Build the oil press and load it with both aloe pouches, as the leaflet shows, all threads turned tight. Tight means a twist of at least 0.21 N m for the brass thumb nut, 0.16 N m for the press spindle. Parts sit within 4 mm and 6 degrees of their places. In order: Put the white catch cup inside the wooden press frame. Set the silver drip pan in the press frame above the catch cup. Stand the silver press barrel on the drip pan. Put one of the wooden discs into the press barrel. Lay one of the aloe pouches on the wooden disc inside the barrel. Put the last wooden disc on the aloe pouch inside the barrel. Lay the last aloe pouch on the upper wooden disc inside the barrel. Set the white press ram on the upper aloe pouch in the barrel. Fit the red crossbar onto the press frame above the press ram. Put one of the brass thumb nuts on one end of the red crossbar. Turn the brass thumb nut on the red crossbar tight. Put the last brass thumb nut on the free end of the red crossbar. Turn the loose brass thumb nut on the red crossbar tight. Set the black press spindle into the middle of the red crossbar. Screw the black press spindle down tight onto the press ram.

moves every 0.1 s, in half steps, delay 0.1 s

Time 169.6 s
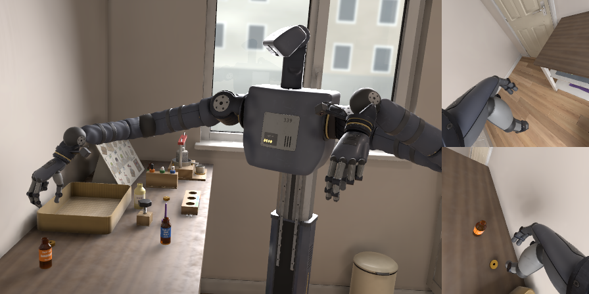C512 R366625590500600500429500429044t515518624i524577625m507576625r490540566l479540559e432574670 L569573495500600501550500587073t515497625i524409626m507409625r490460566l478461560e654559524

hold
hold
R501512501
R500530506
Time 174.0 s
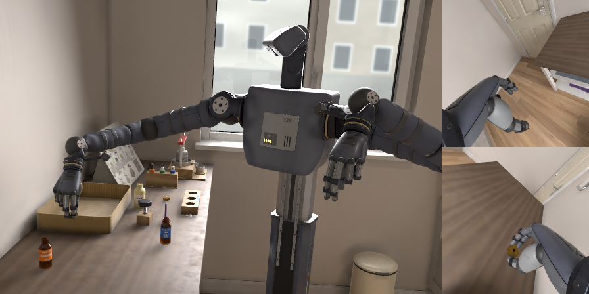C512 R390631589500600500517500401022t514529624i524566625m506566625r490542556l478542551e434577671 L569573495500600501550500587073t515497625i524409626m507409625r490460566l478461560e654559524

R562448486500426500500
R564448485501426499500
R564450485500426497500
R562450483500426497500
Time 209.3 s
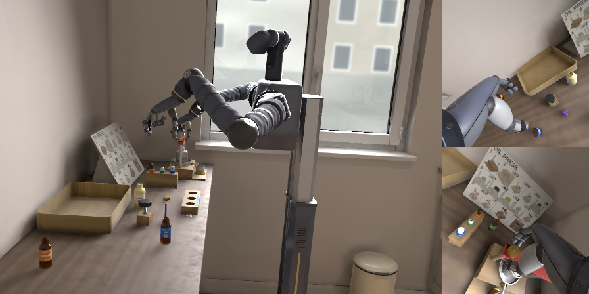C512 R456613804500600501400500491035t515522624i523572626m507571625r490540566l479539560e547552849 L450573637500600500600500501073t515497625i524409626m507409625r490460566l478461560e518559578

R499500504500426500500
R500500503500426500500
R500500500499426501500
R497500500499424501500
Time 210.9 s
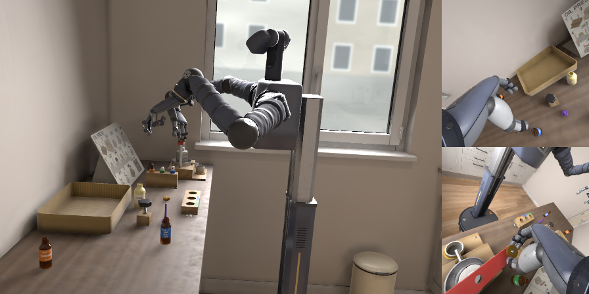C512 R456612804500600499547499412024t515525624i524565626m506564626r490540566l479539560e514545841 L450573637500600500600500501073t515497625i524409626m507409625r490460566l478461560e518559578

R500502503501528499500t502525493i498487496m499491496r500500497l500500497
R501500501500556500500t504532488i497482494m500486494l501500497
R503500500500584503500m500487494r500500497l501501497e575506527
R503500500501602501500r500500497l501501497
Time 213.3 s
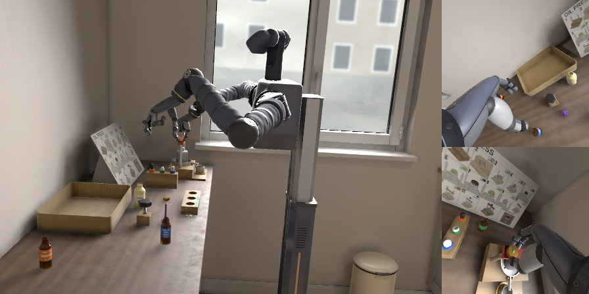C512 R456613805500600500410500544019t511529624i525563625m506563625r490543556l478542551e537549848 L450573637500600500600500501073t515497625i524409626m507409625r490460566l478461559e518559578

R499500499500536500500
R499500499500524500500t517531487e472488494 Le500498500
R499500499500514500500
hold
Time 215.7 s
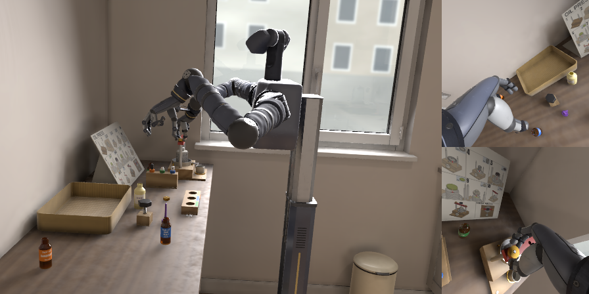C512 R455613804501600501429500570035t513522624i526572625m506571625r490541559l478540553e526547846 L450573637500600500600500501073t515497625i524409626m507409625r490460566l478461560e519559578

R503500503499442501500t502505501i498495500m500497501
R501498501499454501500i499494500m500495500r500500505
R500498500501474501500t500505500i500495500m500495500
R499500499t500505500i500495500m500495500
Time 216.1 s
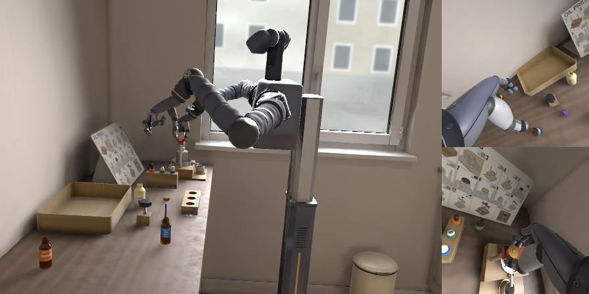C512 R456612805500600501410499543025t515526625i524566626m506566625r490540566l479539559e537549849 L451573637500600500600500501073t515497625i524409626m507409625r490460566l478461560e519559578

R499502499500498500500t500500499i500499500m500495500
Rt501507498i499496499m500497499
Rt502521494i498490497m500492496r500500498l500500498
R500500500500504500500t503527492i498487496m500490495r500500497
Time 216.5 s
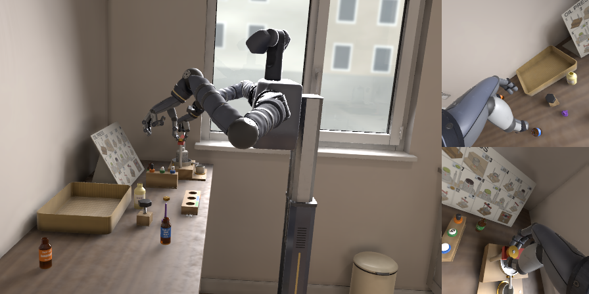C512 R456613805500600501409499542022t515527624i524564626m506564625r490540565l479539559e537549849 L450573637500600500600500501073t515497625i524409626m507409625r490460566l478461560e519559578

R500500500500520500500t503525492r500500497l501500497
R500500500500538500500i498486496m499490496r500500497
R499500499500544500500r500500497l501501498e451486490 Le500498500
R500500500500544500500t506526491i497486495m499488495r500500497l501501498
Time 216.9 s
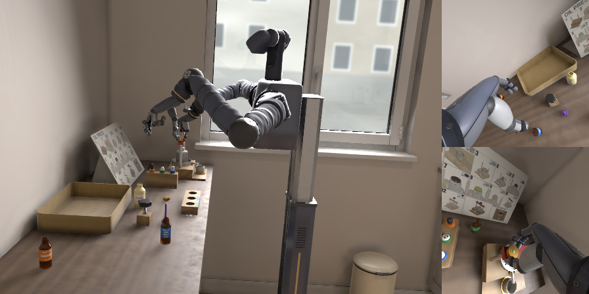C512 R456613804500600501421499561020t511529624i525563626m506564625r490540562l479539556e530548847 L450573637500600500600500501073t515497625i524409626m507409625r490460566l478461560e519559578

R500500500500536500500t509529489i497485494m500487494r500500497l500500498
R500500500500524500500t511532487i497485494m500485493l500500498
Rt513533486i497485494m500484493r500501497l500500498
R501500501500504500500t514533486l500501498
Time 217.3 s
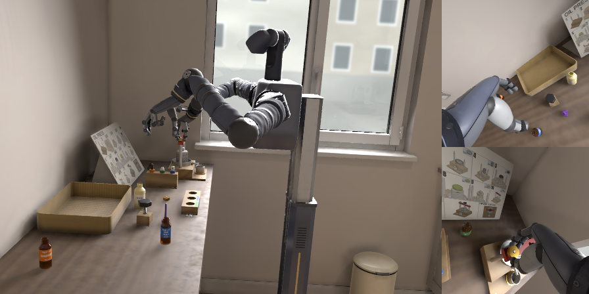C512 R456613804499600501433499575019t508529624i525562625m506564625r490540558l479540553e524547846 L450573637500600500600500501073t515497625i524409626m507409625r490460566l478461560e519559578

Rt515533486
hold
R500500500501504499500t516533486i496484494m498483492r500501499l500501499
R500500500499514499500
R500500500499526499500t517533486r499501499
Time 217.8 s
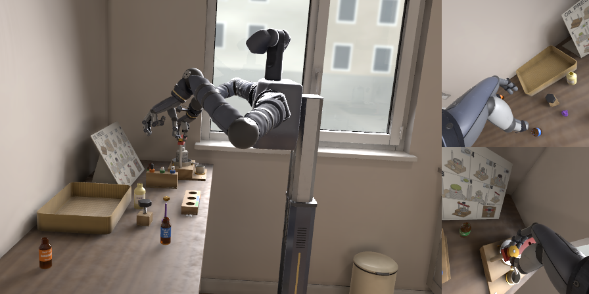C512 R456613804500600501435499576019t508529624i524562625m506564625r490542557l478541551e523547845 L450573637500600500600500501073t515497625i524409626m507409625r490460566l478461560e519559578

R501500501500532500500
R500500500500534500500t519534485r500501499
R499500499500528500500e469492486
R497500497500522500500t520533485i496481492m500487494r500501500
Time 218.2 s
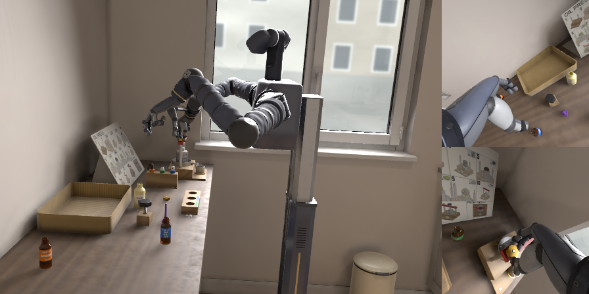C512 R456613805500600500453500588017t508530623i525564626m505562624r490542556l478542551e517546843 L451573637500600500600500501073t515497625i524409626m507409625r490460566l478461559e518559578

R497498497500514500500
Rt522533485i496480492
hold
hold
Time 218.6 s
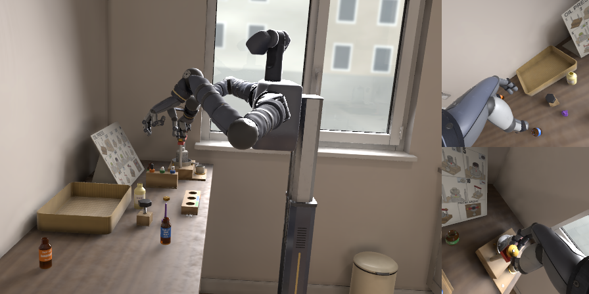C512 R456613805500600501460499591016t508531623i526564625m505561624r490543556l478542551e515545842 L450573637500600500600500501073t515497625i524409626m507409625r490460566l478461559e518559578

Rt514525491i495484494m501491496
Rt506509498i497495499m500497499
R496500499500500500500t500499500i500501500m500501500
R496500499500496500500t500498500i500502500m500502500
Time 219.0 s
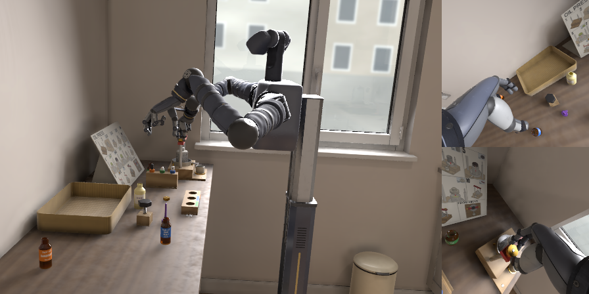C512 R456613805500600501460499592018t507530623i526564626m505562624r490543556l478542551e515545842 L450573637500600500600500501073t515497625i524409626m507409625r490460566l478461560e518559578

R496498499500480500500t501497500i500503500m500503500
R496498499500460500500t502496500i500504500m500504500
R499498499500442500500t505492501i499506500m500509501r500498503l500499504
R500500500500432500500t509499501i497494500m502503501r500497510l501497509
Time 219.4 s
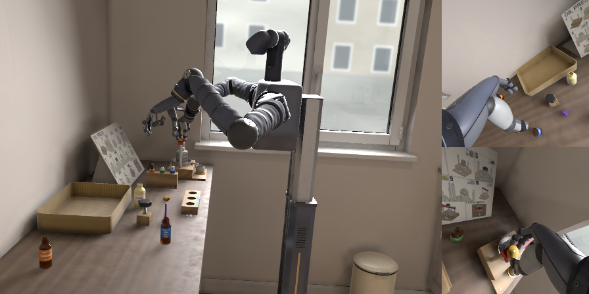C512 R455613804500600501441499581027t507525623i526568626m504566625r490543556l478542551e523547845 L450573637500600500600500501073t515497625i524409626m507409625r490460566l478461559e518559578

R501500501499438501500t507501501i497494500m502501501l501498508
R503500500499450501500t503501501i499493500m501500500
R500500500500472500500i500496500
R500500500500490500500t501513497i499492498m500494498r500500499l500500499
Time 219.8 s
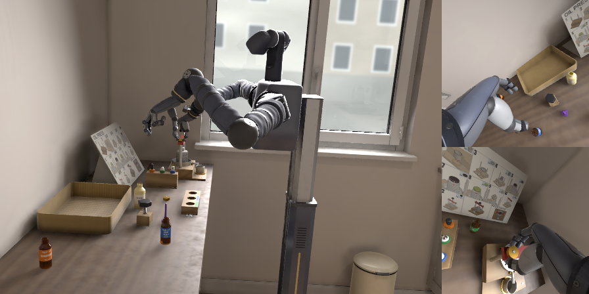C512 R456612805500600501413499550029t515524625i524565626m506570625r490540566l479539560e534549848 L450573637500600500600500501073t515497625i524409626m507409625r490460566l478461560e518559578

Rt502526492i498486495m500487496r500500497l500500497
Rt503529490i497485494m500486495l501500497
Ri497484494m499491497r500500497l501501497
Rt503523493i497484495m499492498r500500497
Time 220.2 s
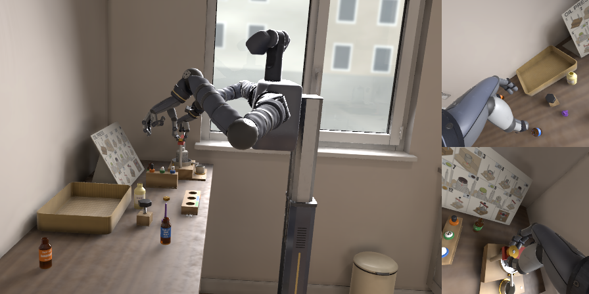C512 R456613805500600501413499548021t515528624i524564626m506564624r490540563l479539557e535550848 L450573637500600500600500501073t515497625i524409626m507409625r490460566l478461559e518559578

R500498500500512500500l500500498e486490497
R500500500500530500500r500500497l500500498
R500500497500542500500m500493497l500500498
R501500499500546500500
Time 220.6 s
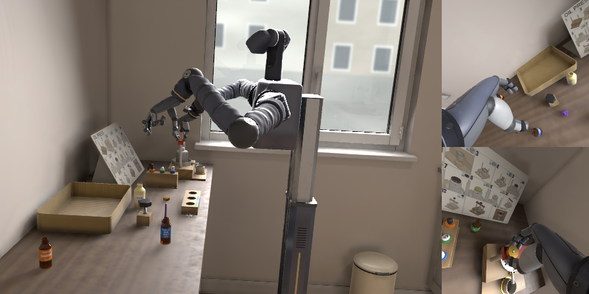C512 R456613805499600501420499561020t512528624i524563626m505563624r490540559l479540554e529548847 L450573637500600500600500501073t515497625i524409626m507409625r490460566l478461560e519559578

R500500500500540500500t508526491i497483494m500490496r500501498l500501498
R501500501500528497500t510529489i497483493m500488494
R501500501500516497500t513532488i497482493m500486494l500501498
R503500500500508500500r500501499l500501499
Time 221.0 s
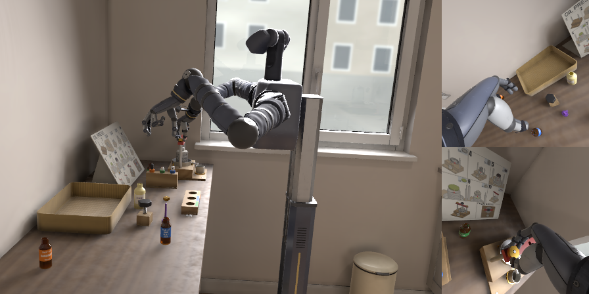C512 R455613804500600501438500579019t507529623i524561625m506564624r490541557l478541552e522547845 L450573637500600500600500501073t515497625i524409626m507409625r490460566l478461560e519559578

R503498500t515532487m499486494l500501499
Rt516532487r499501499
hold
R501500501500508500500t517532487m499485493r500502499
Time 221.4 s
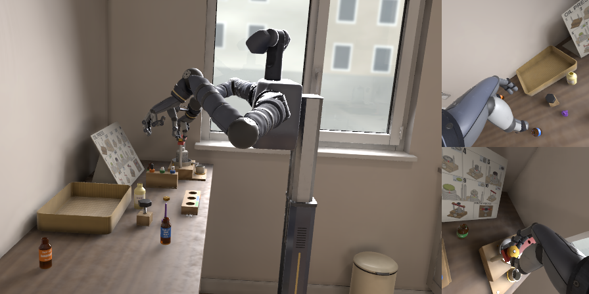C512 R456613804500600501440499580018t508529623i526561626m506564624r490542556l478542551e522547845 L450573637500600500600500501073t515497625i524409626m507409625r490460566l478461560e519559578

R501500501500520500500i495482492e479492490
R500498500500530500500t518532486
R500498500499532499500
R501500499499530499500t520532486i495481492
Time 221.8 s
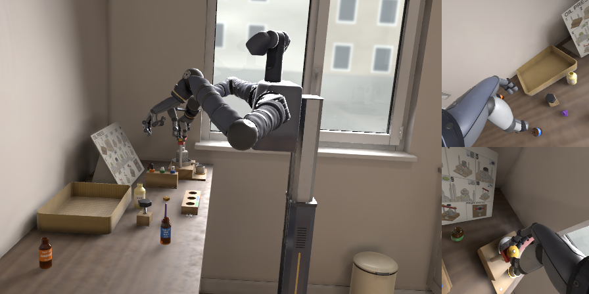C512 R456613805500600500455500589018t507530623i525561625m506564624r490543556l478542551e517546843 L450573637500600500600500501073t515497625i524409626m507409625r490460566l478461560e518560579

R500498497500524500500
R497498497500516500500t522531486m500488494
R497498497500510500500
hold
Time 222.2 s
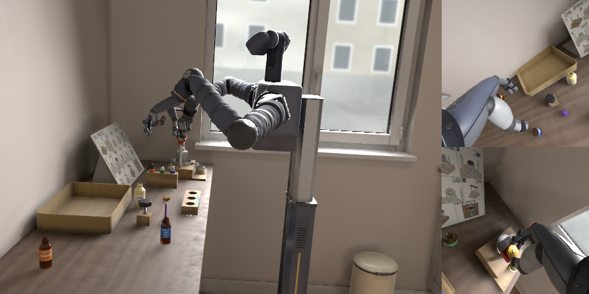C512 R456613805500600500465500594019t510529624i525563626m506563624r490543556l478542551e514545841 L450573637500600500600500501073t515497625i524409626m507409625r490460566l478461559e518560579

Rt520532486i495478491
Rt509531487
Rt505516495i498489496m500493497
Rt499500500i501500500m500499500
R500500500500500500500t500499500i500502500m500501500
Rt501498500i499503500m500503500
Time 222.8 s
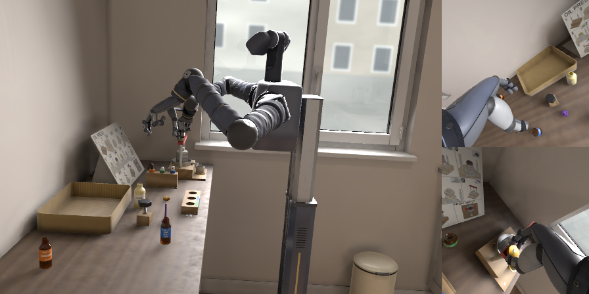C512 R456613804500600500466500594022t518527624i526564626m506565624r490543556l478542551e514545841 L450573637500600500600500501073t515497625i524409626m507409625r490460566l478461560e518560579

R500500500501488499500t501497500i499504500m500504500
R499500499501468499500t500494499i500508499m500507500r500499502l500499501
R500500500500446500500t498495500i499506500m501507501r500496504l501497503
R501500501499430501500t497498500i499503500m501503501r500499505l500499504
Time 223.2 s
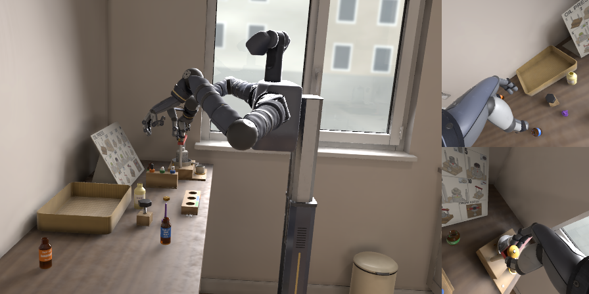C512 R455613804500600501450499587033t519522624i525571625m506571624r490542557l478541551e519546844 L450573637501600500600499501073t515497625i524409626m507409625r490460566l478461560e518560579

R503498503499428501500t497505501i499495500m501497501r500499508l501499507
R501498501500438500500
R500500500500458500500t499505500i500494500m500495500l501499504
R499500499500480500500t499506500i500495500m500495500
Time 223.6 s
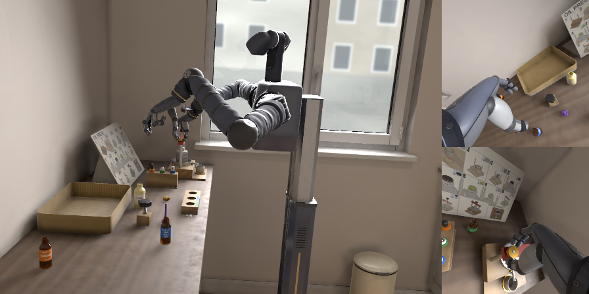C512 R456612805500600501415500553028t515525625i524568625m507570625r490540565l479539559e534550848 L451573637500600500600500501073t515497625i524409626m507409625r490460566l478461559e518560579

Rt500501500i500495500m500495500
Ri500499500m500495500
Rt501509498i499496499m500497499
R501500501499512501500t502522493i499490497m499492496r500500498l500501498
